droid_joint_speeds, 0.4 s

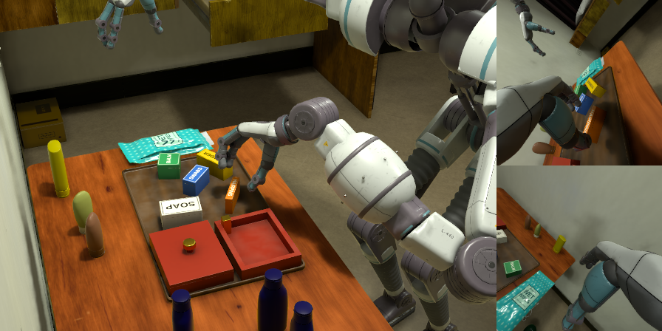R joints 35 87 25 112 83 -79 22, 631 -543 292, 0 0 -100, 100 0 0, 119, tips 21 -14 152, 30 130 154, 6 130 155. L joints 85 30 -55 127 51 -67 -12, 616 -111 95, 41 -16 -90, -8 98 -21, 68, tips 22 -12 154, 29 -102 155, 6 -100 155. Torso joints 288. Base. Camera 1374 920 972, -50 -66 -56, -80 61 0

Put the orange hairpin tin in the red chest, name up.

[0.00, 0.00, 0.00, 0.00, 0.00, 0.00, 0.00, 0.00, 0.000, 0.000, 0.000, 0.000, 0.000, 0.000, 0.000, 0.000, 0.000, 0.02, -0.18, 0.03, -0.07, -0.18, -0.39, 0.62, 0.69, 0.000, -0.026, 0.000, 0.000, 0.036, 0.000, 0.000, 0.035, 0.000, 0.000, 0.000, 0.000, 0.000]
